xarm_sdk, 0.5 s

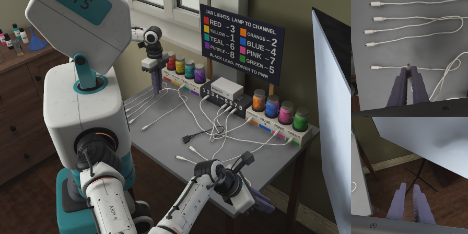R 470 -350 952, 65 0 -76, 0 -100 0, 17. L 323 404 904, -6 -6 -100, 78 62 -9, 10. Base. Camera 120 -908 1801, 16 77 -62, 96 -27 -9
right.set_servo_cartesian([470.4, -350.0, 952.2, -179.9, -40.3, -0.3])
right.set_gripper_position(111)
left.set_servo_cartesian([323.4, 404.3, 904.4, -175.1, 0.6, 128.4])
left.set_gripper_position(68)
base.move(0.0, 0.0, 0.0)

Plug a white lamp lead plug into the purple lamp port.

right.set_servo_cartesian([470.5, -349.9, 952.2, -179.9, -40.3, -0.3])
left.set_servo_cartesian([401.0, 432.1, 898.0, -196.5, -12.3, 79.7])
left.set_gripper_position(2)
